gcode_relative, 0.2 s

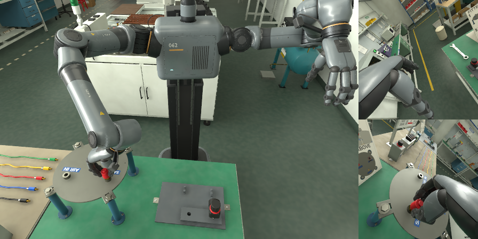R 551 -320 198, 0 0 -100, -26 -97 0, 18, tips 15 28 123, 25 62 124, 6 63 124, -13 41 58. L 499 340 471, 0 0 -100, -100 0 0, 96, tips 17 13 122, 29 -106 123, 6 -107 125, -18 -107 121. Base. Camera 989 -85 802, -76 3 -65, 5 100 -1

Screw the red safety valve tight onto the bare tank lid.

T1 G91 G1 X-0.3 Y-0.9 Z-0.2 A0.0 B-0.1 C-23.2 S3.1
T1 M100 (thumb) 0.9 0.6 -0.5
T1 M100 (ring) -0.1 1.1 -1.0
